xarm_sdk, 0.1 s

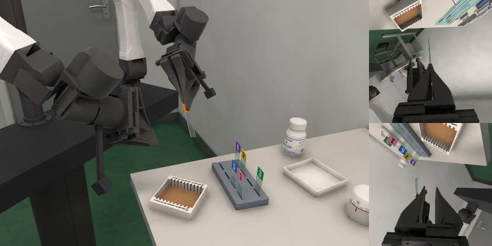R 403 -36 141, 18 86 -47, -89 -6 -44, 22. L 416 85 180, 42 -83 -36, 87 25 43, 0. Camera 760 -473 457, -48 76 -44, 84 54 1
right.set_servo_cartesian([402.7, -36.4, 141.0, -136.9, 49.6, -50.8])
right.set_gripper_position(246)
left.set_servo_cartesian([416.0, 85.2, 180.3, 130.0, 55.4, 61.4])
left.set_gripper_position(0)

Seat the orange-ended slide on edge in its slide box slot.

right.set_servo_cartesian([404.0, -36.1, 155.2, -124.2, 51.7, -39.6])
left.set_servo_cartesian([411.1, 77.5, 181.7, 123.0, 54.0, 51.5])
